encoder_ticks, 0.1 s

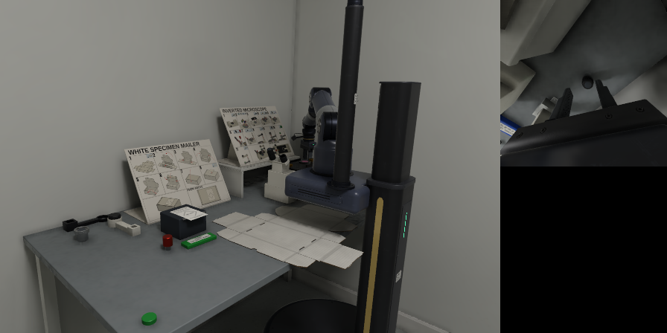R joints 49 79 31 0 70 -109, 490 -499 855, 0 0 -100, 86 -51 0, 46. Torso joints 571. Base. Camera -572 1160 1265, 65 -72 -22, -74 -67 2
2608,2951,2397,2047,2844,812,46,571,0,0,2048

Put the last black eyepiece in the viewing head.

2614,2985,2355,2047,2851,807,46,571,0,0,2048
